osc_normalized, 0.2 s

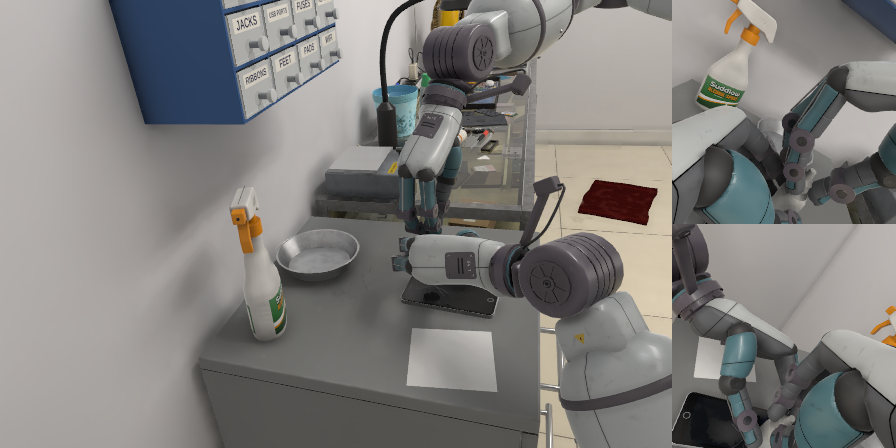R 651 -102 96, 0 -1 -100, 38 92 -1, 5, tips 20 46 153, 34 68 154, 10 74 155. L 651 -92 56, 31 -85 -43, -94 -34 1, 23, tips 22 -37 153, 29 -80 154, 7 -79 154. Camera 529 572 468, 34 -81 -47, -94 -33 -11

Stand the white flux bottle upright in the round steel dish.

[-0.008, 0.000, -0.002, 0.000, -0.005, -0.336, 1.00, 0.009, 0.035, -0.019, 0.000, -0.009, -0.004, -0.004, -0.017, -0.011, 0.000, -0.001, 0.000, 0.000, 0.000, 0.000, 0.87, 0.000, 0.000, 0.000, 0.000, 0.000, 0.000, 0.000, 0.000, 0.000]
